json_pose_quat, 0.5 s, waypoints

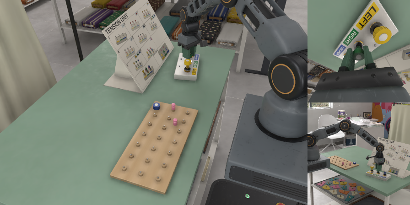R 470 -404 77, -1 0 -100, 45 89 0, 27. Base. Camera 153 664 701, 33 -70 -63, -92 -40 -4
{"arm": {"position": [0.470, -0.404, 0.077], "rotation": [0.003, -0.229, -0.973, 0.000], "gripper": 0.027}, "base": [0.000, 0.000, 0.000]}

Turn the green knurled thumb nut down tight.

{"arm": {"position": [0.470, -0.404, 0.076], "rotation": [0.003, -0.195, -0.981, 0.001], "gripper": 0.042}}
